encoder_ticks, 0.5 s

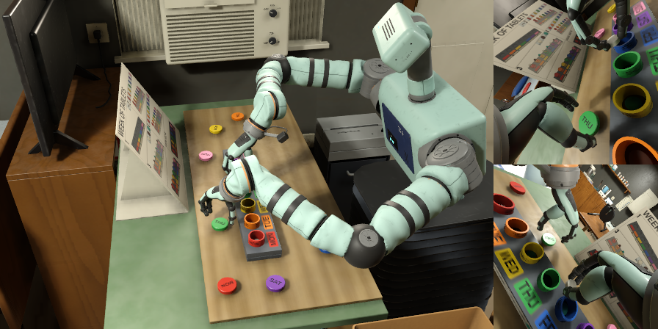R joints 103 42 -67 99 91 -96 96, 580 1 85, -2 0 -100, 97 24 -2, 13, tips 13 26 104, 18 52 105, 3 53 105. L joints 79 48 -41 85 97 -85 25, 650 121 47, 0 0 -100, -71 71 0, 58, tips 13 -4 104, 18 -74 105, 4 -75 105. Torso joints 136. Base. Camera 734 1069 871, -13 -81 -57, -99 17 -1
3219,2526,1281,3176,3083,950,3141,13,13,26,104,18,52,105,3,53,105,2947,2591,1586,3010,3154,1084,2337,58,13,-4,104,18,-74,105,4,-75,105,136,0,0,2048

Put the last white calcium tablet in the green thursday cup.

3227,2471,1264,3156,3064,947,3169,0,13,31,103,18,49,104,4,51,105,2947,2591,1587,3010,3154,1084,2337,58,13,-4,104,18,-74,105,4,-75,105,136,0,0,2048
